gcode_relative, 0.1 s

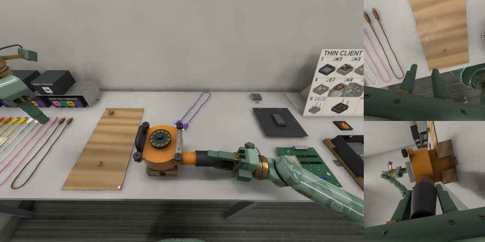R 373 -88 902, 19 98 -2, -1 -1 -100, 47. L 440 396 1022, 0 -1 -100, -48 -88 1, 30. Base. Head 0 48. Camera 179 0 1292, 67 0 -74, 0 -100 0

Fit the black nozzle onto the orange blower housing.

T1 G91 G1 X0.3 Y2.4 Z0.5 A0.0 B0.0 C0.0 S37.6
